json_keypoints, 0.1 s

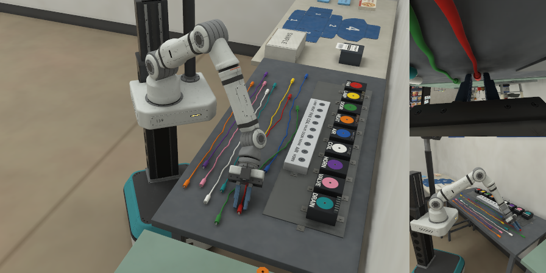R 748 114 16, 70 -41 -58, 50 86 -1, 21. Base. Camera 1651 -252 994, -78 21 -59, 26 96 0
{"arm": {"points": [663.7, 163.4, 85.8, 737.4, 96.2, 16.0, 758.1, 131.6, 15.7]}, "base": [0.0, 0.0, 0.000]}

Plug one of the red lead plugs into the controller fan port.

{"arm": {"points": [663.3, 162.7, 86.4, 742.3, 104.6, 16.5, 752.4, 121.9, 16.4]}}
